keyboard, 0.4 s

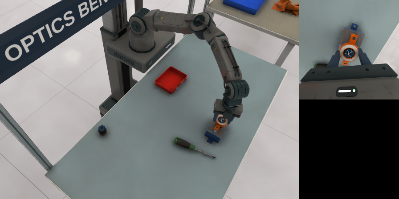R 354 910 571, 1 100 1, 97 -1 -23, 53. Base. Camera 1013, 2 80 60, 100 -2 0

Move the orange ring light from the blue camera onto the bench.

> a3 r22 w1 x4
